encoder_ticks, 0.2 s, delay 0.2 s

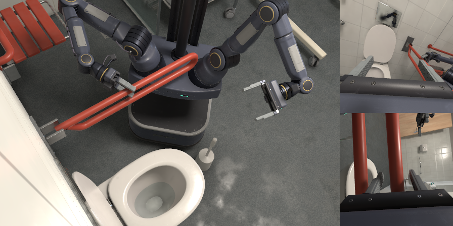R joints -74 -58 -81 132 2 44 9, 325 -169 777, 30 93 -19, 15 15 98, 62. L joints 40 -2 -11 111 64 98 71, 356 304 907, 53 -84 -7, -80 -53 28, 110. Torso joints 227. Camera 1045 0 2041, -46 0 -89, -16 98 9
1202,1386,1127,3546,2065,2550,2146,62,2509,2029,1924,3307,2781,3162,2855,110,227

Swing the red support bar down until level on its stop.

1311,1391,1183,3525,2068,2661,2144,62,2509,2029,1924,3307,2780,3162,2854,110,227
